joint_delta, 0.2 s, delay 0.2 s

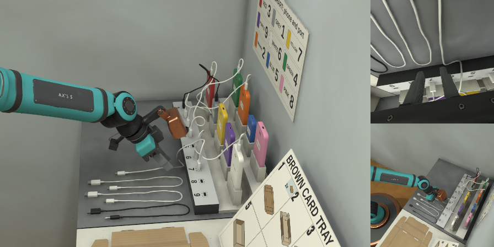R joints -1 -1 121 -37 35 59, 699 -65 58, 48 -33 -81, 54 84 -3, 30. Base. Camera -72 -940 976, 57 60 -56, 74 -67 3

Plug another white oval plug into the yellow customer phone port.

R507518447735658292500 B500500500
